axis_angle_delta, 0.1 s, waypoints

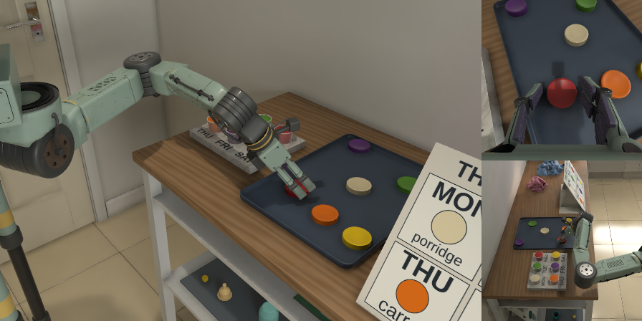R 747 -126 37, 60 -6 -80, -9 -100 0, 68. Base. Camera 293 -852 629, 33 77 -54, 92 -40 0

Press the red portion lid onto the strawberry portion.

position: 0.0 0.0 -0.5; gripper: 4.3
base: 0.1 0.0 0.0
